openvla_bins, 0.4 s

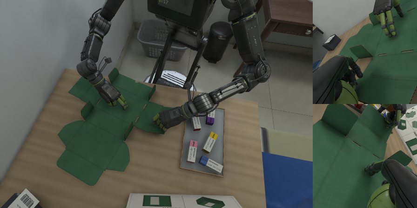R -204 -14 885, 0 49 87, 80 52 -29, 96, tips 15 -13 123, 24 106 124, 7 106 125, -10 40 66, -21 39 60. L 32 86 795, -21 48 85, 96 -8 28, 26, tips 16 -18 107, 16 -75 107, 6 -44 75, -10 -40 66, -22 -39 60. Base. Camera 798, 2 -46 -89

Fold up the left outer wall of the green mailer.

128 128 128 128 128 128 235 127 127 127 128 128 128 128 128 128 128 128 128 128 128 128 108 102 105 126 133 144 68 129 128 128 128 128 128 128 128 128 128 128 128 128 128 128 128 128 128
